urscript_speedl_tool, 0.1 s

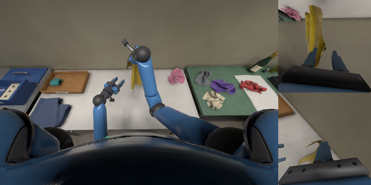R -49 422 531, -29 61 74, 52 -54 66, 2. L -147 562 431, 40 26 88, -91 -1 41, 49. Base. Head 0 60. Camera 861, 0 87 50, 100 0 0

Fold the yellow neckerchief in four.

speedl(in_tool([0.008, -0.019, 0.027, -0.20, -0.19, 0.22]), a=5) # right
rq_move(253) # right
speedl(in_tool([-0.030, -0.002, 0.003, -0.23, 0.00, -0.06]), a=5) # left
rq_move(130) # left
set_base([0.000, 0.000, 0.00])
set_head([0.00, 0.00])
